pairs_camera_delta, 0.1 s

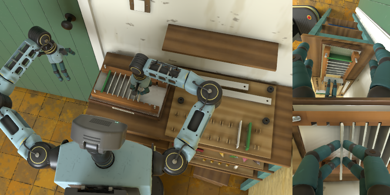R -23 -39 1470, 2 42 90, -96 -24 14, 0, tips 19 -7 131, 19 9 131, -19 8 131, -19 -8 130. L -357 -143 1433, 27 43 86, 7 -90 43, 112, tips 19 66 131, 19 -66 131, -19 -66 131, -19 66 131. Base. Camera 1409, -3 -43 -90

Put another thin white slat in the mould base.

R: position x=+1 y=+2 z=+6 rotation rx=+0.1 ry=-0.6 rz=-0.2 grip=+1 thumb thumb_x=+0 thumb_y=+10 thumb_z=-5 index index_x=+0 index_y=-14 index_z=-6 middle middle_x=+0 middle_y=-13 middle_z=-6 ring ring_x=+0 ring_y=+12 ring_z=-6 | L: position x=+0 y=+0 z=+0 rotation rx=+0.0 ry=-0.1 rz=+0.0 | base forward=+0 left=+0 turn_left=+0.0
